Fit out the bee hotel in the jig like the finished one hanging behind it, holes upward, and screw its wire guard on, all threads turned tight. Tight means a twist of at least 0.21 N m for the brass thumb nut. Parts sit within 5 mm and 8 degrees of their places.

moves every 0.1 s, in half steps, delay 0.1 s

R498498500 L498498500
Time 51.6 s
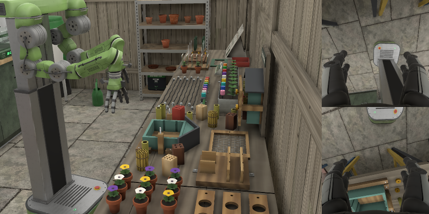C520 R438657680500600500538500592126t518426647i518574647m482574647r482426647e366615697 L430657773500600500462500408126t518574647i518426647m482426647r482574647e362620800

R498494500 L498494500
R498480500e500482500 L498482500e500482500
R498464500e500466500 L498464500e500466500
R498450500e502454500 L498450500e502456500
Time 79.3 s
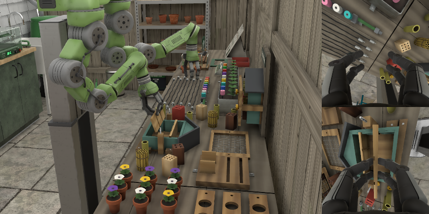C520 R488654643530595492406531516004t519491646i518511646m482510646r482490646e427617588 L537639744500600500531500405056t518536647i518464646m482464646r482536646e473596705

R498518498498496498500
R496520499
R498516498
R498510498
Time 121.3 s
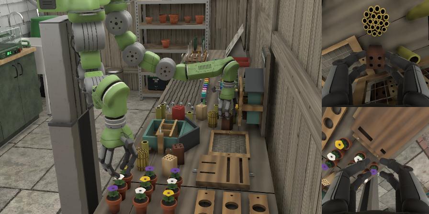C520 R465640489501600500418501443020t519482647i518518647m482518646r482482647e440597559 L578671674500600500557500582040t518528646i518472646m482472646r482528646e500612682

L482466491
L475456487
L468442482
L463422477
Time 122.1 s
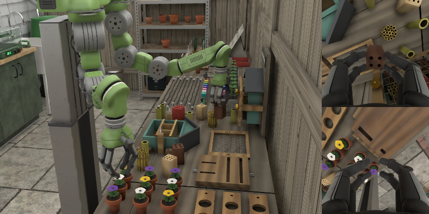C520 R465640489501600501418501443020t519482647i518518647m482518646r482482647e440597559 L560647664501600500555500584040t518528646i518472646m482472646r482528646e488609679

L400490457500488502500
L397498455500486502500
L397500453500484502500
L397500455499482504500
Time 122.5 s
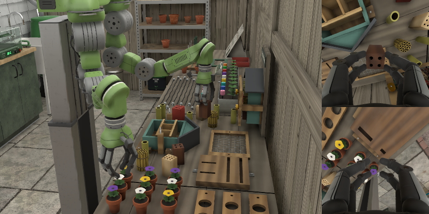C520 R465640489501600501418501443020t519482647i518518647m482518646r482482647e440597559 L542646655502600500548499588040t518528646i518472646m482472646r482528646e471612679

L397500455499482504500
L397502455500482502500
L397502455500482502500
L397500455498482502500
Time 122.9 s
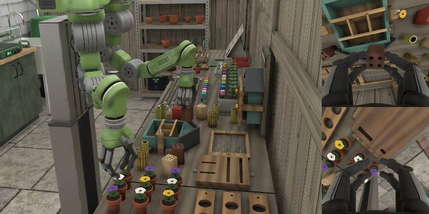C520 R465640489501600501418501443020t519482647i518518647m482518646r482482647e440597559 L520646645501600500536499593040t518528646i518472646m482472646r482528646e456612682

Re500502500 L397500455498482502500e448482527
L397502455498482502500e456488527
L399502455498484502500e470496524
L404502458500488502500e480502520
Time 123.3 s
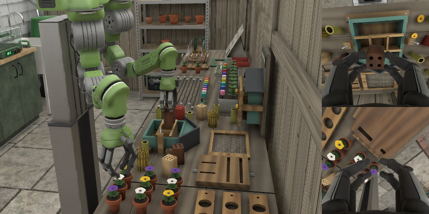C520 R465640489501600501418501443020t519482647i518518647m482518646r482482647e440598559 L496646634501600500522500598040t518528646i518472646m482472646r482528646e447610687

L420500465500492502500e489502515
L444500476498494502500e494502509
L469500488e497500505
L487500496e498500502
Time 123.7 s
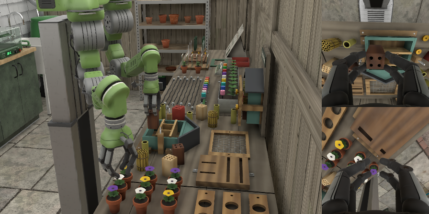C520 R465640489501600501418501443020t519482647i518518647m482518646r482482647e440598559 L484646628501600500517500599040t518528646i518472646m482472646r482528646e445610689

Le500500500
hold
hold
hold
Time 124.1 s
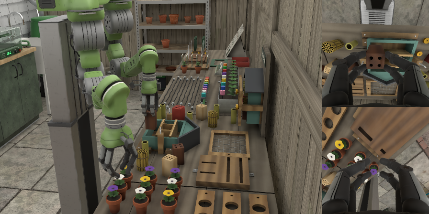C520 R465640489501600500418501443020t519482647i518518647m482518646r482482647e440598559 L483646628500600500517500598040t518528646i518472646m482472646r482528646e445610689

L497502505
L497508505500498500500
L497514505e497504505
L499516504e497504505
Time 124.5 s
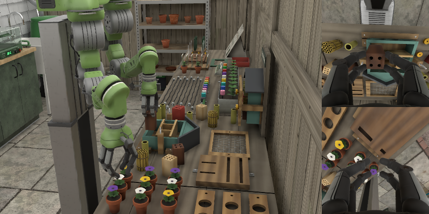C520 R465640489501600500418501443020t519482647i518518647m482518646r482482647e440598559 L483648628500600500516500599040t518528646i518472646m482472646r482528646e445611690

L498518502e497508505
L498522502
L498526502
L498528502500500498500
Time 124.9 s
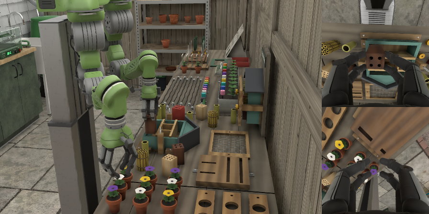C520 R465640489501600501418501443020t519482647i518518647m482518646r482482647e440598559 L483654628500600500516500599040t518528646i518472646m482472646r482528646e444614691

L498536500
L498542500
L498544500
L498542500
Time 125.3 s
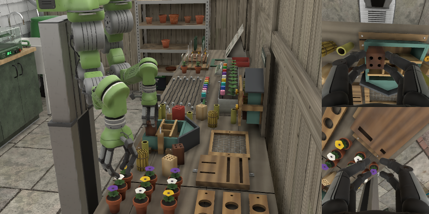C520 R465640489501600500418501443020t519482647i518518647m482518646r482482647e440598559 L483663628501600500517500599040t518528646i518472646m482472646r482528646e444619691

L500536502
L498528502
L498518502
L498510502
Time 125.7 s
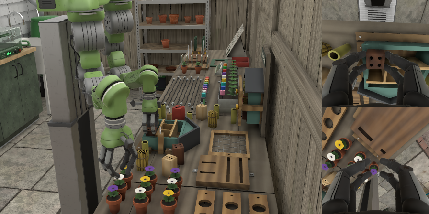C520 R465640489501600500418501443020t519482647i518518647m482518646r482482647e440598559 L483668628501600500517500599040t518528646i518472646m482472646r482528646e444623692

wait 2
L498500502t500492498i500512497m500512497r500488497
Lt500497499i500504499m500504499r500496499
Lt500501500i500499500m500499500r500501500
Lt500501500i500499500m500499500r500501500
Lt500502500i500498500m500498500r500501500
Lt500502500i500498500m500498500r500502500
Lt500503500i500497500m500497500r500503500
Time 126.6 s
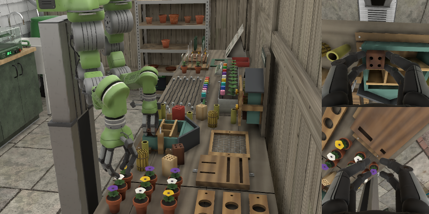C520 R465640489501600501418501443020t519482647i518518647m482518646r482482647e440598559 L483669628501600500517500599048t518532646i518468646m482468646r482532647e443623692

Lt500502500r500503500
L498496502
L498486502i500499500
L498476498
L490464482
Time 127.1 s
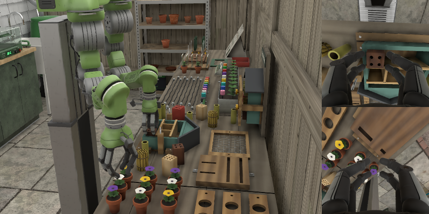C520 R465640489501600500418501443020t519482647i518518647m482518646r482482647e440598559 L483665627501600500516500599049t518533646i518467646m482467646r482533647e444622692

L482456461
L473468436
L465486419500502502500
L463498418
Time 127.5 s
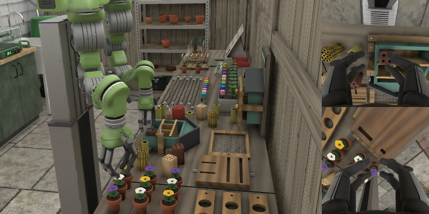C520 R465640489501600500418501443020t519482647i518518647m482518646r482482647e440598559 L477660612500600501517499598050t518533646i518467646m482467646r482533647e448620682

L467506427
L476512450
L487514474
L494510491
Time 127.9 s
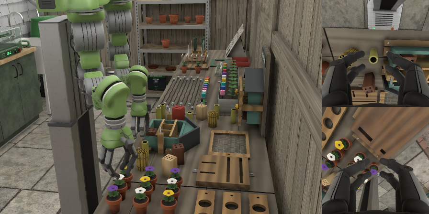C520 R465640489501600501418501443020t519482647i518518647m482518646r482482647e440598559 L473663602500600501517499598050t518533646i518467646m482467646r482533647e451621673

hold
hold
hold
hold
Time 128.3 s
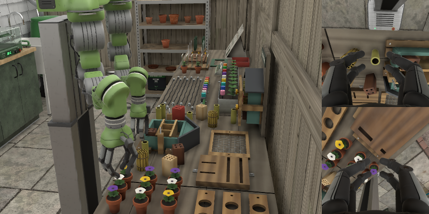C520 R465640489501600500418501443020t519482647i518518647m482518646r482482647e440598559 L473663602500600500517500598050t518533646i518467646m482467646r482533647e451621673

hold
hold
L501500504
hold
hold
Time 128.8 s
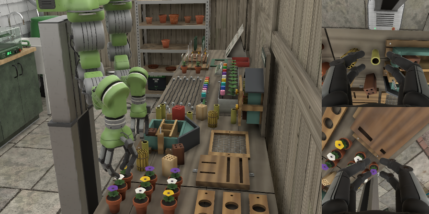C520 R465640489501600501418501443020t519482647i518518647m482518646r482482647e440598559 L473663602500600500517500598050t518533646i518467646m482467646r482533647e451621673

hold
L498506502t500499500r500499500
L498516502t500496499i500505499m500506499r500494499
L498528502t500498500i500502500m500502500r500498500
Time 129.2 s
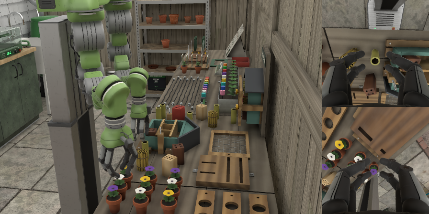C520 R465640489501600501418501443020t519482647i518518647m482518646r482482647e440598559 L473666602500600500517500598045t518531646i518469646m482470646r482530646e451622673

L498534502t500499500i500503500m500502500r500497500
L498530502t500494500i500508499m500508499r500492499e497508507
L498520502t500500501i500501500m500501500r500499500e499502504
Lt500495499i500507499m500507499r500493499
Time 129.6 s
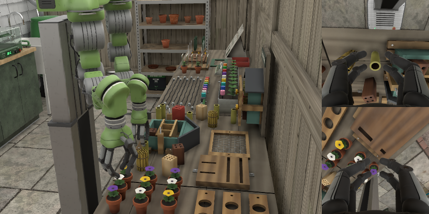C520 R465640489501600500418501443020t519482647i518518647m482518646r482482647e440598559 L473671602500600500517500598037t518527646i518474645m482474646r482526646e450624674

L498502502t500502500i500497501m500497501r500503501
Lt500501500
hold
L498498502t500498500i500502500m500502500r500497500
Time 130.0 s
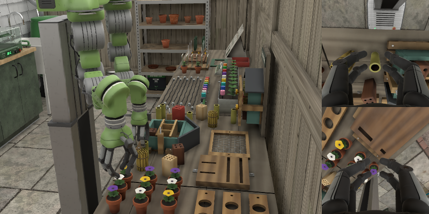C520 R465640489501600500418501443020t519482647i518518647m482518646r482482647e440598559 L473671602500600500517500598041t518528646i518472646m482472646r482528647e450624674

Lt500492500i500509500m500509500r500490500
Lt500491500i500508500m500508500r500492500
Lt500497500i500505499m500506499r500494499
Lt500494498i500510497m500511497r500489496
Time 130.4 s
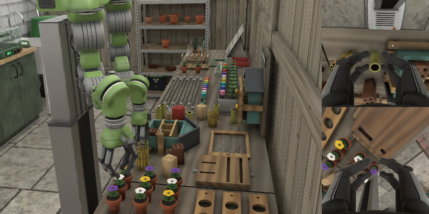C520 R465640489501600500418501443020t519482647i518518647m482518646r482482647e440598559 L473671602500600500517500598025t518521646i518480646m482478646r482521647e450624674

Lt500491496i500515494m500516494r500484493
Lt500492497r500484494
Li500507498r500485495
Li500501500
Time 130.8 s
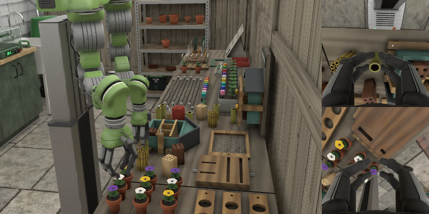C520 R465640489501600500418501443020t519482647i518518647m482518646r482482647e440598559 L473671602500600500517500598003t518512643i518493641m482479646r482519646e450624674

hold
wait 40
L498498502
L498486502
L498470502
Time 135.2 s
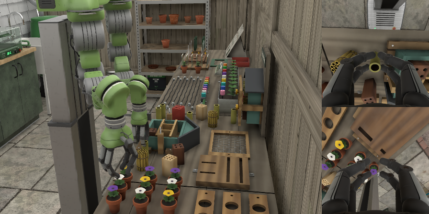C520 R465640489501600501418501443020t519482647i518518647m482518646r482482647e440598559 L473669602500600500517500598003t518512643i518493641m482480646r482519646e450624674

L500446502
L502424502
L512410500
L526408499
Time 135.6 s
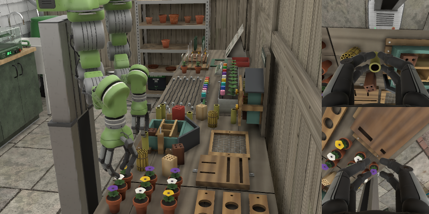C520 R465640489501600501418501443020t519482647i518518647m482518646r482482647e440598559 L474655602500600500517500598003t518512643i518493641m482480646r482519646e451617672

L550424496
L570444494
L586468503
L591488518
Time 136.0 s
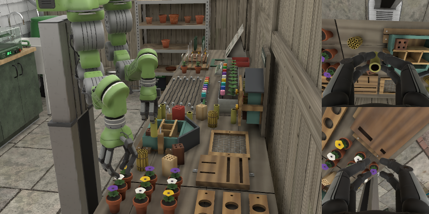C520 R465640489501600500418501443020t519482647i518518647m482518646r482482647e440598559 L488643601499600500517500598003t518512643i518493641m482480646r482519646e457607666

L581498547
L564500573
L543504583
L531508582
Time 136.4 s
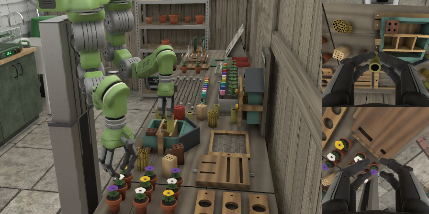C520 R465640489501600501418501443020t519482647i518518647m482518646r482482647e440598559 L504644616499600499517501598003t518512643i518493641m482480646r482519646e459607672

L518512558
L510516531
L504512511
L501504504
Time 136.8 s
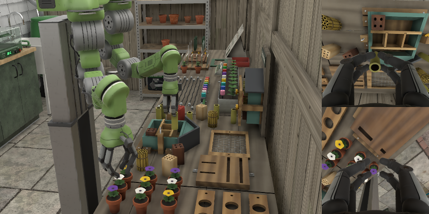C520 R465640489501600500418501443020t519482647i518518647m482518646r482482647e440598559 L506646622500600500517500598003t518512643i518493641m482480646r482519646e457609676

hold
hold
hold
hold
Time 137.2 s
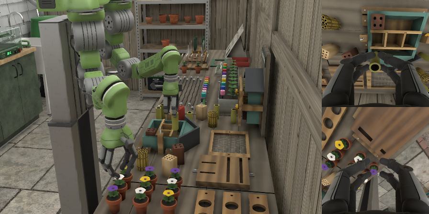C520 R465640489501600500418501443020t519482647i518518647m482518646r482482647e440598559 L506646622500600500517500598003t518512643i518493641m482480646r482519646e457609676

hold
L498498502
hold
hold
hold
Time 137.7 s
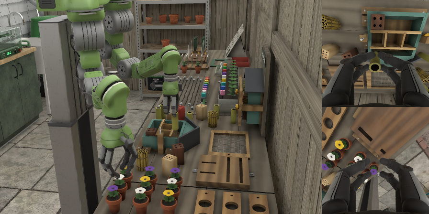C520 R465640489501600501418501443020t519482647i518518647m482518646r482482647e440598559 L506646622500600500517500598003t518512643i518493641m482480646r482519646e457609676

hold
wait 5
L496504503498502500500
L498508502
L498514502
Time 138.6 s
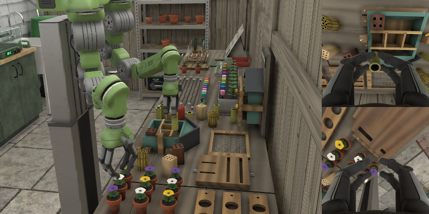C520 R465640489501600500418501443020t519482647i518518647m482518646r482482647e440598559 L506647622500600499518501598003t518512643i518493641m482480646r482519646e457609676

L498516502
L498520502
L498522502
L498526502
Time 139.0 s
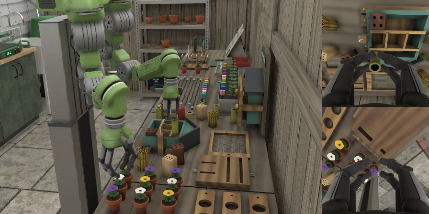C520 R465640489501600500418501443020t519482647i518518647m482518646r482482647e440598559 L506652622500600499518501598003t518512643i518493641m482480646r482519646e457613677

L498530502
L498536502
L498542502
L498544500
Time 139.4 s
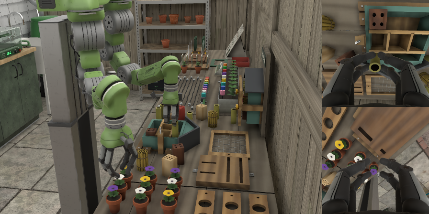C520 R465640489501600500418501443020t519482647i518518647m482518646r482482647e440598559 L506661622500600500518501598003t518512643i518493641m482480646r482519646e456617677

L498542498
L498536500
L498528502
L498518502
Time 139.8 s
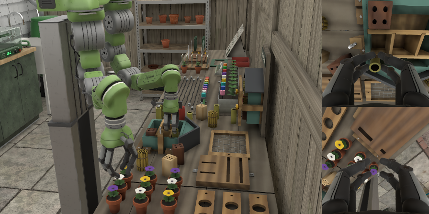C520 R465640489501600500418501443020t519482647i518518647m482518646r482482647e440598559 L506668622500600500518501598003t518512643i518493641m482480646r482519646e456621678

L498510502
hold
hold
hold
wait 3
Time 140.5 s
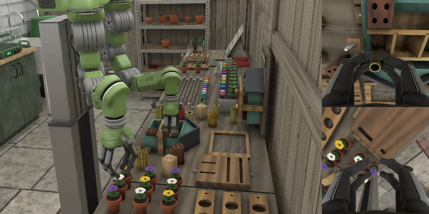C520 R465640489501600500418501443020t519482647i518518647m482518646r482482647e440598559 L506669622500600499518501598004t518512643i518493641m482479646r482519646e455622678

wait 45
Lm500514495r500486495
Lt500504501i500495502m500509497r500491497
Lt500510503i500487504m500501500r500500499
Lt500512504i500483505m500496501r500505501
Lm500495501r500506501
Lm500495500r500505501
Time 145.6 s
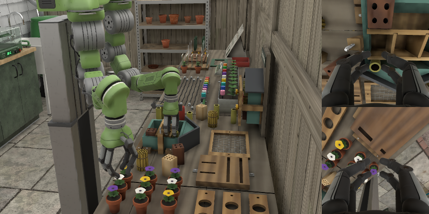C520 R465640489501600500418501443020t519482647i518518647m482518646r482482647e440598559 L506669622500600499518501598030t518524647i518477646m482476647r482524646e455622678

Lt500502500m500498500r500502500
hold
L498496502
L498484502
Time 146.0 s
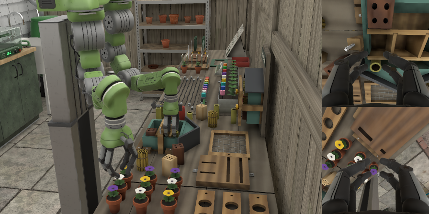C520 R465640489501600500418501443020t519482647i518518647m482518646r482482647e440598559 L506669622500600499518501598034t518526647i518475647m482474647r482526646e455622678

L502472508
L516462527
L534460548500502500500
L550472567500504500500
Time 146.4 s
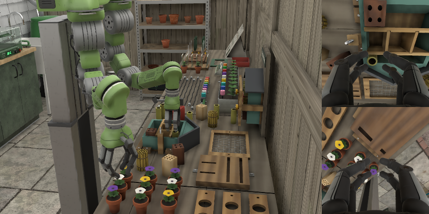C520 R465640489501600501418501443020t519482647i518518647m482518646r482482647e440598559 L510662627500600499519501598035t518526647i518475647m482474647r482526646e456619679

L559484580500506500500
L562494586500506500500
L562498586502508500500
L562498584502508500500
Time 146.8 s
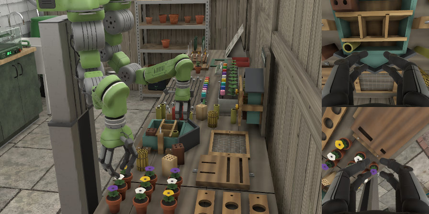C520 R465640489501600500418501443020t519482647i518518647m482518646r482482647e440598559 L525660647499600499524501597035t518526647i518475647m482474647r482526646e459616681

L562498584502508498500
L562498586502508498500
L562500586502508500500
L564500585502508500500
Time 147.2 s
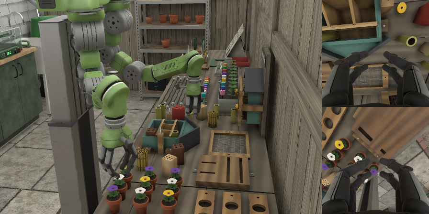C520 R465640489501600501418501443020t519482647i518518647m482518646r482482647e440598559 L539659664499600499530501595035t518526647i518475647m482474647r482526646e465614683

L562500586502510498500
L562498586502510498500
L562498586502508498500
L562498586502508498500e555480520
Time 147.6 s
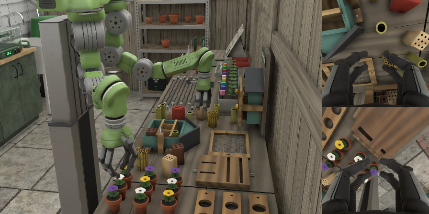C520 R465640489501600501418501443020t519482647i518518647m482518646r482482647e440598559 L551660680499600499536501593035t518526647i518475647m482474647r482526646e476612686

L564498585502508498500e556478524
L564500583502506498500e558478527
L562502584502506498500
L558504578502506498500
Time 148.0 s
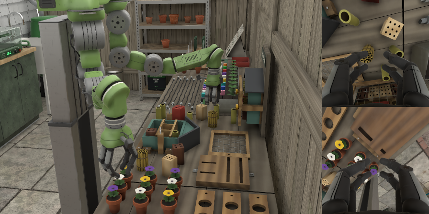C520 R465640489501600500418501443020t519482647i518518647m482518646r482482647e440598559 L566660700499600500541501591035t518526647i518475647m482474647r482526646e489607692

L551508569
L534512548500502498500
L520512527
L508506511
